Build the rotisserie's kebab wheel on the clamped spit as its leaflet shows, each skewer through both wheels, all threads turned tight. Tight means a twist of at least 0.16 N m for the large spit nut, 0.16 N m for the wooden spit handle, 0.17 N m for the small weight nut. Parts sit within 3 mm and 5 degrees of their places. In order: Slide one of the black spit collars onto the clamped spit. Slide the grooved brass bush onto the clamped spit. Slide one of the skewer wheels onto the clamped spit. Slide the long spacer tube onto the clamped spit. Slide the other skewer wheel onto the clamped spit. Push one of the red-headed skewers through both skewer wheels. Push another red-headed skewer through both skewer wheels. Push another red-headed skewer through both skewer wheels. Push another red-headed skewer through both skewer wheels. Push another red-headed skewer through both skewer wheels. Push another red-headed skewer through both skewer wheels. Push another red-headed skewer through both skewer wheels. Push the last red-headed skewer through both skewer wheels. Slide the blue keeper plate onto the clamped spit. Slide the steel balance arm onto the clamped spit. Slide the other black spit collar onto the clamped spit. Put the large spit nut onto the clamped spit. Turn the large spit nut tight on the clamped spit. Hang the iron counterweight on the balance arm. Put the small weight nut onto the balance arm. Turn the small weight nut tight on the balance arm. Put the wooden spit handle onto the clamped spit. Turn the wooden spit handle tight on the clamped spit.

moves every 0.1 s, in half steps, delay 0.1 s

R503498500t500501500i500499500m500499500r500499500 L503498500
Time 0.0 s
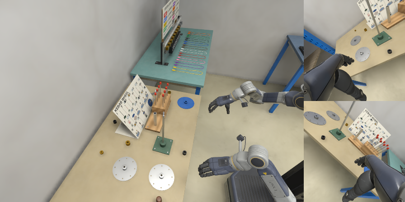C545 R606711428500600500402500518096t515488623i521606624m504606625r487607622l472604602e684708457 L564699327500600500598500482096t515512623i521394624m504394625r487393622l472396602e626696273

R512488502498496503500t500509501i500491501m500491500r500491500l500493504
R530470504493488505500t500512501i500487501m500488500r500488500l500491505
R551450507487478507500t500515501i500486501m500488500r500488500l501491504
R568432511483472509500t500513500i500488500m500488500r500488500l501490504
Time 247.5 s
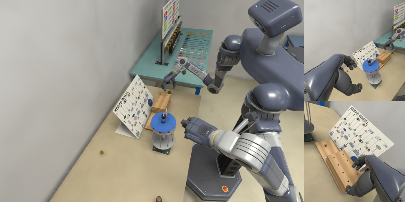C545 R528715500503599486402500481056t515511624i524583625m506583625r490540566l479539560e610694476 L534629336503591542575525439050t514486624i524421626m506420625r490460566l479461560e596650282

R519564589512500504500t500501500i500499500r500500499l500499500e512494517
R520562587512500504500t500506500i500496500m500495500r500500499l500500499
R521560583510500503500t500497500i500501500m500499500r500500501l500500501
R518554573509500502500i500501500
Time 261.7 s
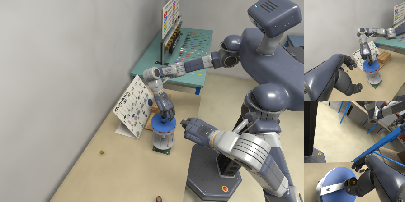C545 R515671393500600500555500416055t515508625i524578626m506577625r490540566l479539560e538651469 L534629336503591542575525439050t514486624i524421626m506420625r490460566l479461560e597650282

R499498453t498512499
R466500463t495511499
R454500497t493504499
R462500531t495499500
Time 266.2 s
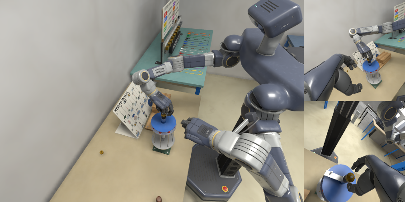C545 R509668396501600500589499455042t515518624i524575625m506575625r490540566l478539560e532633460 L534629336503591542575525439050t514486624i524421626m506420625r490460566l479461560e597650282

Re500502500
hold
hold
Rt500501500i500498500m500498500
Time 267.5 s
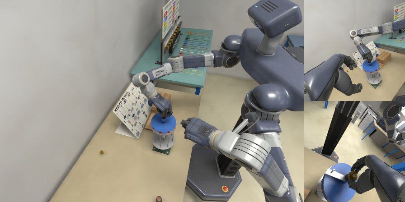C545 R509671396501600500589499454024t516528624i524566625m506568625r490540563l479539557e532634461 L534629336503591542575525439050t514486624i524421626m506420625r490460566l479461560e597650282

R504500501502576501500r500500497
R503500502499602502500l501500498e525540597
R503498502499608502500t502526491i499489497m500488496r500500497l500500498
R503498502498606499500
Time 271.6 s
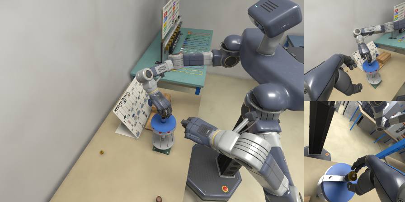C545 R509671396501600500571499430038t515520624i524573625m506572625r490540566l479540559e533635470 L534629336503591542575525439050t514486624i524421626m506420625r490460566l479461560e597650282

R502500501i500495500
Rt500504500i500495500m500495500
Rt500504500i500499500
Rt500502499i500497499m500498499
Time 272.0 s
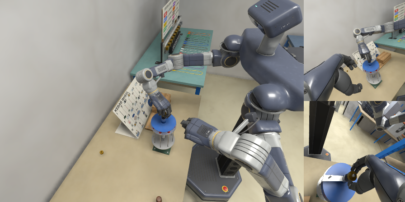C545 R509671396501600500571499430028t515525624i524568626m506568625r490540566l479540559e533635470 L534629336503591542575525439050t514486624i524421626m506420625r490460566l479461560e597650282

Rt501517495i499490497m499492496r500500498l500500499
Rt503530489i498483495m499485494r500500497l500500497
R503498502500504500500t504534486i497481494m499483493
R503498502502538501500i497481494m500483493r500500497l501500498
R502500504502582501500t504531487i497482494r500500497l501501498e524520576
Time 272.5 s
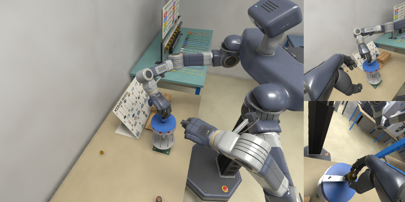C545 R509671396501600500568500426023t515528624i524566625m505565624r490540563l479540557e534635470 L534629336503591542575525439050t514486624i524421626m506420625r490460566l479461560e597650282

R502498504499604502500t503528489i497484495m500486495l501501498
R502498504499606502500t502524492i498487496m500488496r500500497l500500498e533510580
R503500502497600500500t502519494i498489497m500491497l500500498
R502500501500594500500t502514496i498491498m500492497r500501497l500500498
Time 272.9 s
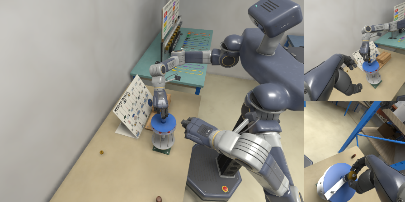C545 R509671396500600500499500400023t515528624i524566625m506566625r490540559l479540554e540638487 L534629336503591542575525439050t514486624i524421626m506420625r490460566l479461560e597650282

R502500501500590500500t502511497i498493498m499494498l500501498
R503500502500590500500t502509498i499494499m500495499
R503500502500590500500t501510498r499501499l500501499
R502500501500594500500t502516496i498491498m500492497l500501499
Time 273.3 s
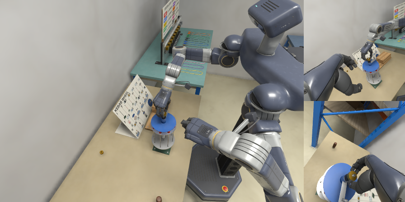C545 R509671396500600500435500424024t515527624i524567626m506566625r490541557l479541552e542635493 L534629336503591542575525439050t514486624i524421626m506420625r490460566l479461560e597650282

R502500501500600500500t502517495i498490497r500501499
R502500501500604500500i498491497r500502499
R502500501500608500500t502516496m500493498e467490397
R502498501502592501500t502517495
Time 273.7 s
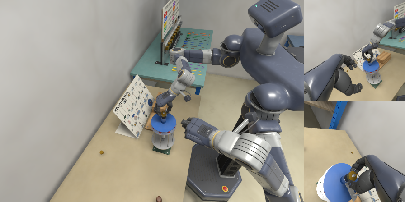C545 R509671396500600499401500489024t515527624i524566625m506565625r490543556l478542551e536632481 L534629336503591542575525439050t514486624i524421626m506420625r490460566l479461560e597650282

R502498501502548501500t502519495
hold
Rt504518495m500492497
hold
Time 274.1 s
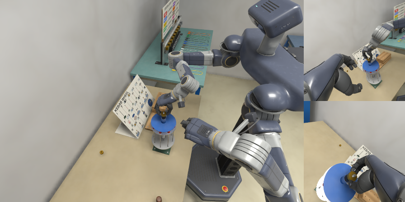C545 R509671396499600500402499520024t514527624i524566625m506565625r490543556l478542551e533631469 L534629336503591542575525439050t514486624i524421626m506420625r490460566l479461560e597650282

Rt502510498i499496499m500496499
R502498501500496500500t499501500i500499500m499500500
R502498501500474500500t499499500i500501500m500502500
R502500501500434500500t499498500i500503500m500503500e514500565
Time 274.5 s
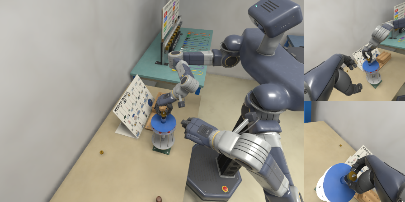C545 R509671396499600500401499517026t515525625i524566625m506566625r490543556l478542551e533631469 L534629336503591542575525439050t514486624i524421626m506420625r490460566l479461560e597650282

R502502504498406499500t499497500i500504500m501504500
R503500505498396499500t500496500i500505500m500506500r500499502l500499501e535514594
R505498504500396500500i500504500r500497503l500498503e534498583
R503498502499402502500t501498500r500498507l501498506
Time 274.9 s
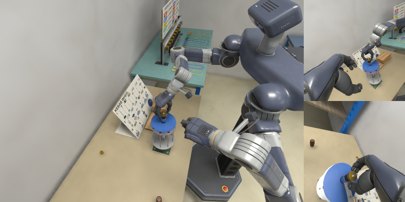C545 R509671396500600501419501442036t514521625i524572625m506573625r490542558l478541552e539632489 L534629336503591542575525439050t514486624i524421626m506420625r490460566l479461560e597650282

R500498500497410500500t501500500l500499504
R501498498498414499500r500500503l500500502
R502498501498414499500r500500502l500500502
R502500501498410499500r500500502
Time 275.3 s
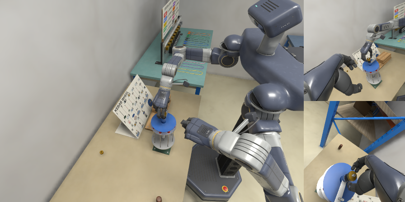C545 R509671396500600501465501406038t515521625i524573625m506574625r490541563l478540556e542635493 L534629336503591542575525439050t514486624i524421626m506420625r490460566l479461560e597650282

R500500503497406500500r500500502e481510457
R503498502499400502500r500500502l501500501
R503498502500394500500
R503500500500394500500l500500501e465468406
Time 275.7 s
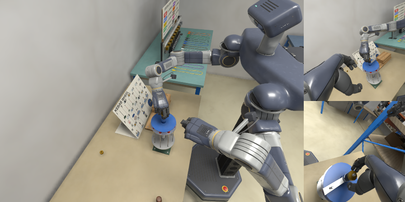C545 R509671396500600500536500407037t515521625i524573625m506574625r490541565l479540558e538637484 L534629336503591542575525439050t514486624i524421626m506420625r490460566l479461560e597650282

R503498500500430500500l500499501
R502496501500474500500
hold
hold
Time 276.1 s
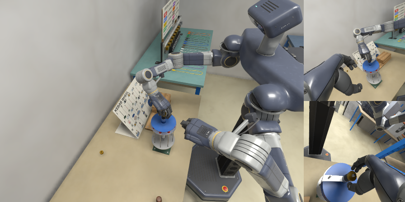C545 R509671396501600500571499430037t515521625i524573625m506574625r490541566l479539560e533633471 L534629335503591542575525439050t514486624i524421626m506420625r490460566l479461560e597650282

hold
hold
hold
R502500501
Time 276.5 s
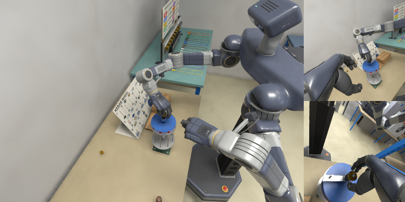C545 R509671396501600500571499430037t515521625i524573625m506574625r490541566l479539560e533633471 L534629336503591542575525439050t514486624i524421626m506420625r490460566l479461560e597650282

hold
R503500502
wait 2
Rt500506500i500495500m500495500
hold
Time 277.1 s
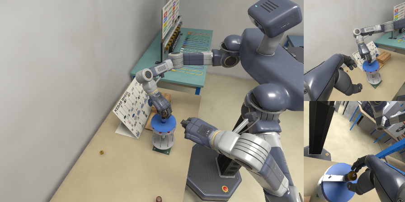C545 R509671396501600500571499430037t515521625i524573625m506574625r490541566l479539560e533633470 L534629336503591542575525439050t514486624i524421626m506420625r490460566l479461560e597650282

Rt500505500i500495500m500495500
Rt500501500i500499500m500499500
Rt501511497i499495499m500495498r500500499l500500499
Rt501518495i499492498m500493497r500500497l501500497
R503498502499522502500i499491498m500493497
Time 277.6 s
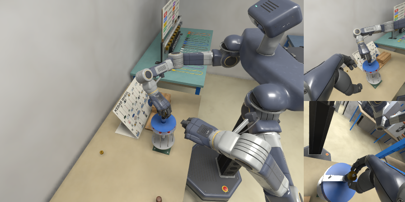C545 R509671396501600500571499430027t515527624i524569625m506568625r490541566l478539559e533633470 L534629336503591542575525439050t514486624i524421626m506420625r490460566l479461560e597650282

R503498502500566503500t502518494i499489497m500492497r500500497l501501497e517510565
R503498502500598500500t503521493i498488497m500491497r500500497l501501497
R503498502500604500500t503520493i498489497
R502498501500600500500t503523492i498487496m499490496r500500497l500500498e528488568
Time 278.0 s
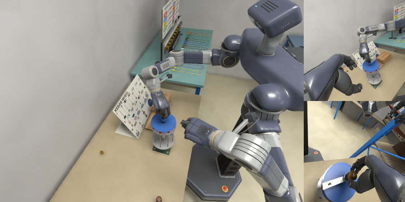C545 R509671396500600501535501406024t515529624i524568625m506567624r490541562l479540555e537635482 L534629336503591542575525439050t514486624i524421626m506420625r490460566l479461560e597650282

R503498500497594500500t503525491i498486496m499489496l500500498
R503498500497588500500r500501497l500500498
R503498500500584500500i497487496l500501498e503478510
R501498498500582500500t503523492i497488497m500491497r500501498
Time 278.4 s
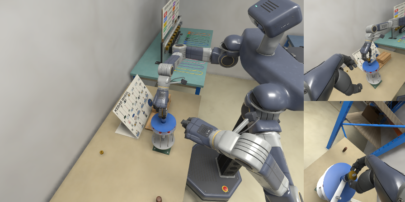C545 R509671396500600500465500406023t515528624i525567625m506566624r490541559l479540553e542631494 L534629336503591542575525439050t514486624i524421626m506420625r490460566l479461560e597650282

R501498498500584500500t503521493i498489497m500492497
R501498498500590500500t503520493i498490497m500493497r499501499l500501499
R500498500500596500500t503519494i499491497m500494498e469474437
R500498500500602500500t503518494
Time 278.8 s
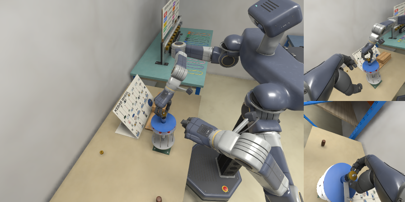C545 R509671396500600500416500446024t514528624i524567625m506566624r490542557l479541551e539627489 L534629336503591542575525439050t514486624i524421626m506420625r490460566l479461560e597650282

R500498500502608501500r500501499
R500498500502586501500t504520494e477496410
R500498500502544501500t504522493i498491498m500493498
Rt506525491i498490497m500492496
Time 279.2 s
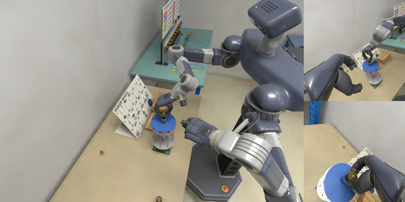C545 R509671396500600499401500515024t513527624i524566625m506566624r490543556l478542551e533624471 L534629336503591542575525439050t514486624i524421626m506420625r490460566l479461560e596650282

Rm500491496
hold
R499496502501498498500t502513497i499495499m500496499
R499496502501496498500t499500500i500499500m500500501
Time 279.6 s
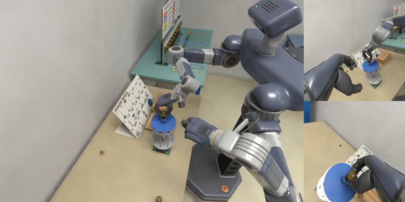C545 R509671396499600499402499520023t515528624i524566625m505566624r490543556l478542551e532624469 L534629336503591542575525439050t514486624i524421626m506420625r490460566l479461560e596650282

R499496502500472500500t499498500i500501500m500502500
R499498502500432500500t499498500i500503500m500503500e516498569
R502500504501406498500t500498499i500505500m500504499
R504500508501400498500t500498499e533508593
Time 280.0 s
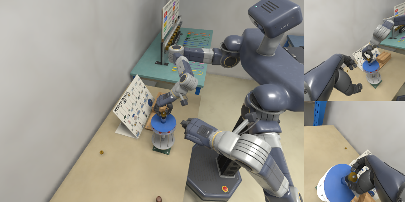C545 R509671395500600499400499495029t514524624i524568625m505568625r490543556l478542551e534624477 L534629335503591542575526439050t514486624i524421626m506420625r490460566l479461560e597650282

R502500507500402500500m500502500e533500577
R502500501500408500500t500498500m500502500r500499502l500499502
R502500501498414499500t501499501i500501500m501502501r500499504l500499503
R502498501498416499500t501499501r500497505l501498506
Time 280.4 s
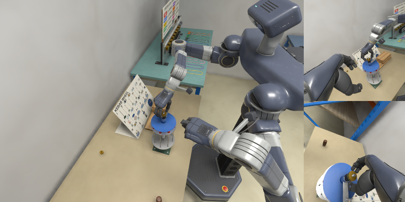C545 R509671396500600501435501424035t514521623i524571625m505572624r490542557l478541552e541627494 L534629336503591542575525439050t514486624i524421626m506420625r490460566l479461560e597650282

R500498503498418499500r500499506l500499504
R500500503498418499500e492528478
R502500501498412499500i500501500r500500504l500500502e483514463
R502498501500404500500r500500502
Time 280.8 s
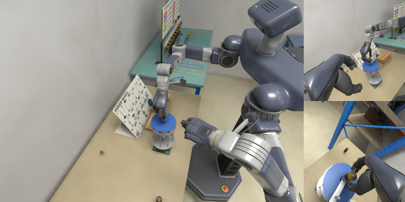C545 R509671396501600500492500400037t515521624i524572625m506573625r490541564l478540556e540632490 L534629336503591542575525439050t514486624i524421626m506420625r490460566l479461560e597650282

R502500501499398502500r500500502l501500502e469502424
R503500500500392500500r500500501
R503498500500414500500l501500501
R504498501500458500500l500500501
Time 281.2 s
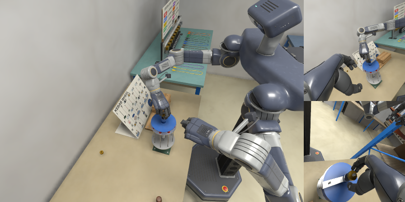C545 R509671396501600500564499423037t515521624i524573625m506573625r490540566l479539559e533632472 L534629336503591542575525439050t514486624i524421626m506420625r490460566l479461560e597650282

hold
hold
hold
hold
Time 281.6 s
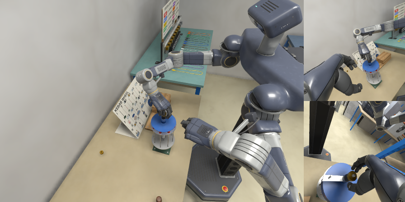C545 R509671396501600500571499430037t515521624i524573625m506573625r490540566l478539559e533632471 L534629336503591542575525439050t514486624i524421626m506420625r490460566l479461560e597650282

Rt500504500i500497500m500496500
Rt500505500i500496500m500495500
Rt500505500m500495500
Rt500504500i500497500m500495500
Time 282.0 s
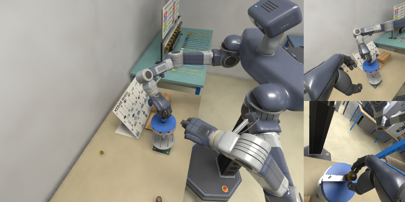C545 R509671396501600500571500430032t515524624i524571625m506570625r490540566l478539559e533631471 L534629336503591542575525439050t514486624i524421626m506420625r490460566l479461560e597650282

Rt500504500i500497500m500497500
Rt500499500i500496500m500501500
Rt501508498i499498499m500496498
Rt502522493i499492498m499489496r500500497l501500498
R502498504500508500500t503525491i499490497m499488495
R502498504500548500500t503523492r500500497l501500497e513506548
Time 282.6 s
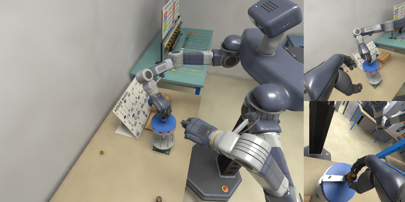C545 R509671396501600500571500430025t515527624i523568625m506566625r490540565l479539559e533631471 L534629336503591542575525439050t514486624i524421626m506420625r490460566l479461560e597650282

R503500502499590502500t503522493i498489497m500488496r500500497
R503498502499604502500t502523492i498488497m500488496l500500498e533502593
R503498502500602500500t502524492r500500497l500500498
R503498500500594500500t503525491i498487497m500487495r500500497l500501498
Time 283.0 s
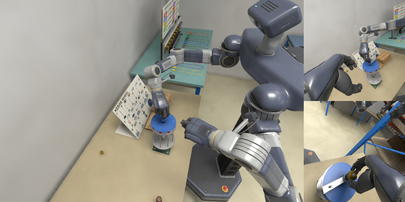C545 R509671396500600500523500403024t515528624i524568625m506566625r490540562l479540556e538633486 L534629336503591542575525439050t514486624i524421626m506420625r490460566l479461560e597650282

R503498500499586502500t503526491l500501498e518460542
R503498500497582500500t503524492i498489497m500488496r500501497l500501498
R503498500498580499500t503522493i499491497m500490496l500501498e499468502 Le497500500
R503498500500580500500t503519494i499492498m500491497l500501498
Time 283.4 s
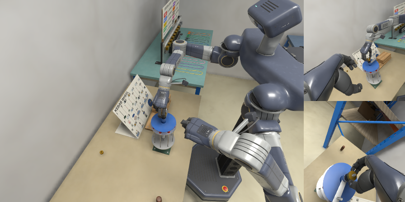C545 R509671396500600500458500409023t514528624i523567625m506565625r490540558l478541553e542625495 L534629336503591542575525439050t514486624i524421626m506420625r490460566l479461560e597650282

R503500500500584500500t503516495i499494498m500492497r500501499
R503500500500588500500t503515496m499493498
R501500498501594498500m499493497r499501499e468478428
R501500498501602498500t503519495i499493499m499492497r499501499
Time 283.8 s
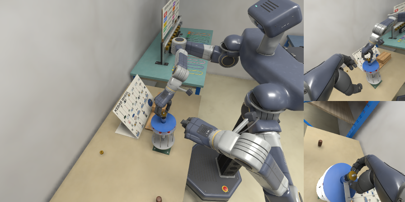C545 R509671396500600499413500451024t514527624i524567625m506566625r490542557l478542551e538620489 L534629336503591542575525439050t514486624i524421626m506420625r490460566l479461560e596650282

R501498498502606501500t504522493i499492498m500490496e468492395
R501498498502574501500t504523493i499491498
R500498500502532501500t504522493r500501500
Rt505521494i499493498m500491497
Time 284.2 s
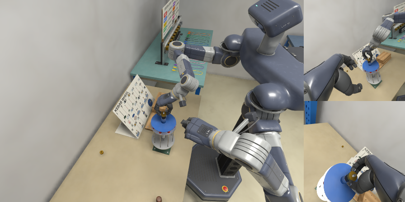C545 R509671396499600499401499517024t513527624i523567625m506565625r490542556l478542551e533618471 L534629336503591542575525439050t514486624i524421626m506420625r490460566l479461560e596650282

hold
R500498500501500498500t505517495i499494498m500493497
R500498500501498498500t502507499i500497500m500497499
R500496500501492498500t499500500i500501500m500501500
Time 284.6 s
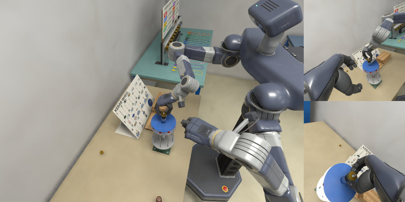C545 R509671396499600499402499520024t513527624i523567625m506565625r490543556l478542551e532618469 L534629336503591542575525439050t514486624i524421626m506420625r490460566l479461560e597650282

R500498500501460498500t499498500i500502500m500502500e508494537
R502500501501420498500t500498500i500503500m500503500
R503500505500404500500t500497500i500505500m500504500e529510595
R502500507500404500500t501496499m500505500r500498503l501498502e533506590
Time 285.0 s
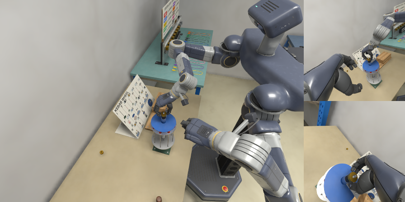C545 R509671395500600500401500489030t513523625i524568625m506568625r490543556l478542551e534618478 L534629335503591542575526439050t514486624i524421626m506420625r490460566l479461560e596650282

R502500504500408500500t502497499r500499503l501497503e531504571
R502498501498416499500t502499500r500498506l500498505
R502498501498420499500r500500504
R500498503498422499500r500500503l501500503
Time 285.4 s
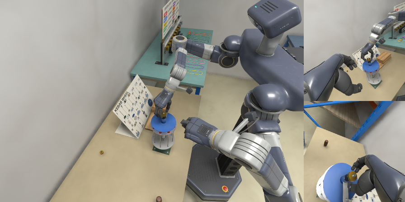C545 R509671396500600500436500423037t514520624i523572625m506573625r490541561l478539555e541621494 L534629336503591542575525439050t514486624i524421626m506420625r490460566l479461560e596650282

R500500503498422499500i500501500r500500502l501500502e500542497
R500500503499420502500r500500502
R502498501499410502500r500500502l500500502e483570451
R502500501500400500500r500500502
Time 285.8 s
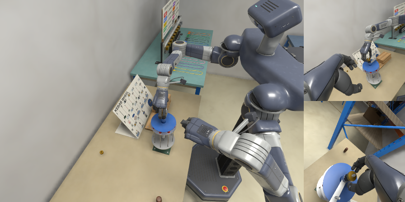C545 R508671396500600500483500401037t514520624i524573625m506573625r490541564l479539558e541628493 L534629336503591542575525439050t514486624i524421626m506420625r490460566l479461560e596650282

R502502501501392498500
R503500500500388500500r500499501e465482400
R506498499500416500500
R503496502502462501500e490480464
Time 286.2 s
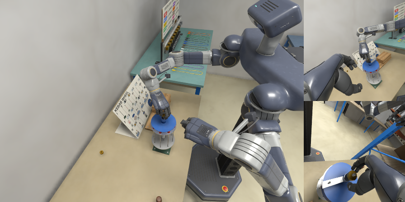C545 R508671396501600500559499419038t514520624i524573625m506573625r490541566l479539559e535634475 L534629336503591542575525439050t514486624i524421626m506420625r490460566l479461560e597650282

hold
hold
hold
hold
